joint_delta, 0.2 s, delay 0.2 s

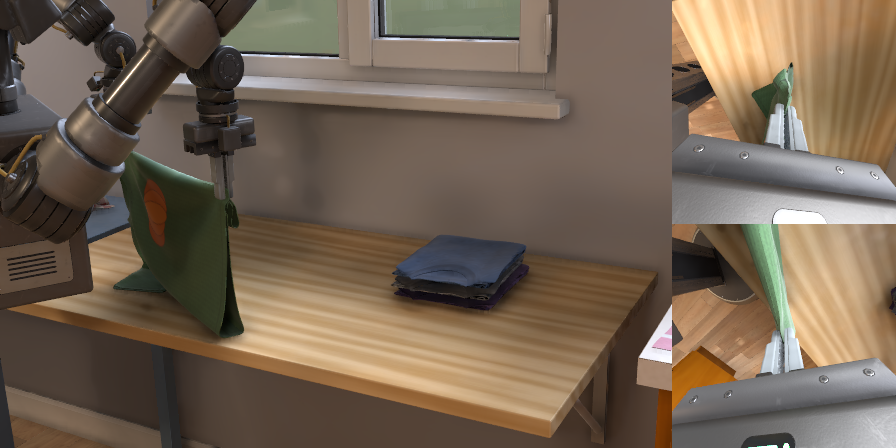R joints 141 21 -109 128 -60 38 -78, 373 -130 254, 0 0 -100, 99 13 -1, 4. L joints 168 36 -144 144 -48 38 100, 317 291 252, 0 0 -100, 99 14 0, 3. Torso joints 636. Base. Camera -130 -1582 662, 42 86 -30, 89 -45 -4

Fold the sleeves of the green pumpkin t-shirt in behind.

R446472459450498443448496 L385531547475433426477497 B500500500
